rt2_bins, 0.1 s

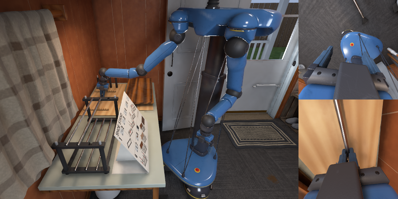R 539 -628 834, 14 -11 -98, 77 -61 18, 11. L 232 231 713, 0 0 -100, 10 -100 0, 94. Base. Camera 995 657 1549, -52 -69 -50, -79 61 -1

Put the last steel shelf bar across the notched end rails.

0 128 132 145 125 125 128 255 128 128 128 128 128 128 0 128 128 128
